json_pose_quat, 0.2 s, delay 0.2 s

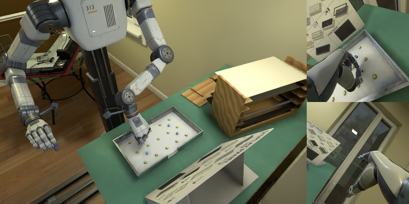R 418 -420 171, 82 7 -57, 57 5 82, 96, tips 15 -12 123, 21 106 124, 4 106 125, -13 107 122, -28 104 102. L 512 -115 25, 0 0 -100, -100 4 0, 1, tips 17 -34 106, 19 -56 108, 6 -45 63, -10 -43 56, -22 -42 51. Base. Camera 993 -363 763, -60 43 -68, 62 79 -5
{"right": {"position": [0.418, -0.420, 0.171], "rotation": [0.313, 0.599, 0.653, 0.340], "gripper": 0.096, "thumb": [0.015, -0.012, 0.123], "index": [0.021, 0.106, 0.124], "middle": [0.004, 0.106, 0.125], "ring": [-0.013, 0.107, 0.122], "little": [-0.028, 0.104, 0.102]}, "left": {"position": [0.512, -0.115, 0.025], "rotation": [0.001, 0.692, -0.722, -0.001], "gripper": 0.001, "thumb": [0.017, -0.034, 0.106], "index": [0.019, -0.056, 0.108], "middle": [0.006, -0.045, 0.063], "ring": [-0.010, -0.043, 0.056], "little": [-0.022, -0.042, 0.051]}, "base": [0.000, 0.000, 0.000]}

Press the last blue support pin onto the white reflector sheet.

{"right": {"position": [0.418, -0.420, 0.172]}, "left": {"position": [0.512, -0.114, 0.022], "rotation": [0.001, 0.693, -0.721, 0.001], "gripper": 0.000, "thumb": [0.018, -0.039, 0.104], "index": [0.020, -0.050, 0.104], "middle": [0.006, -0.045, 0.062], "ring": [-0.010, -0.043, 0.055], "little": [-0.022, -0.042, 0.050]}}
